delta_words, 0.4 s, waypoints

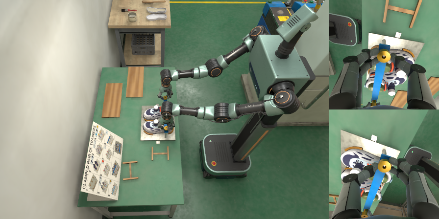R 30 1305 952, 0 100 0, 92 0 40, 22, tips 0 -21 145, 12 19 147, -12 18 146. L 36 1306 697, 0 100 0, -99 0 -15, 22, tips 0 21 145, 12 -19 146, -12 -17 146. Base. Camera 2323, 2 84 54, 100 -2 0

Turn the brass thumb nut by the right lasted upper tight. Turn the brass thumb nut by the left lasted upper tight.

R near 1 tipaway 0 open 6t500497500i500504500m500503500 L down 1 near 1 open 5t500502500i500497500m500497500 B500500500
